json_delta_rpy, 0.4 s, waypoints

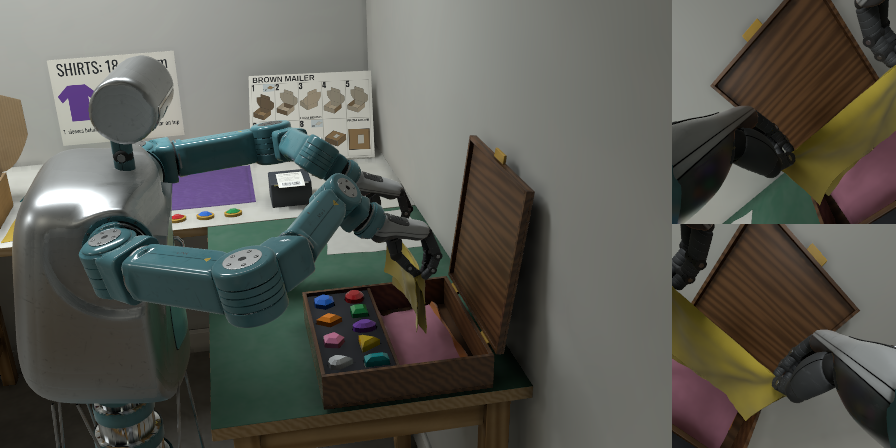R 594 -205 228, 24 0 -97, 97 1 24, 0, tips 16 42 122, 21 56 125, 4 55 124. L 593 -12 229, 24 0 -97, -97 0 -24, 0, tips 16 -44 122, 20 -57 124, 4 -55 123. Base. Camera 281 -1444 899, 12 90 -41, 99 -15 -5

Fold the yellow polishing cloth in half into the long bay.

{"right": {"position": {"x": -7.1, "y": -0.6, "z": -17.6}, "rotation": {"roll": -0.2, "pitch": 2.2, "yaw": 0.0}, "thumb": {"thumb_x": 1.1, "thumb_y": 11.4, "thumb_z": -4.5}, "index": {"index_x": -0.9, "index_y": -9.4, "index_z": -3.4}, "middle": {"middle_x": 0.2, "middle_y": -3.5, "middle_z": -1.6}}, "left": {"position": {"x": -7.4, "y": -0.8, "z": -17.8}, "rotation": {"roll": -0.2, "pitch": 2.7, "yaw": 0.0}, "thumb": {"thumb_x": 1.4, "thumb_y": -11.6, "thumb_z": -5.0}, "index": {"index_x": 0.3, "index_y": 9.3, "index_z": -3.3}, "middle": {"middle_x": 0.2, "middle_y": 1.9, "middle_z": -0.9}}}
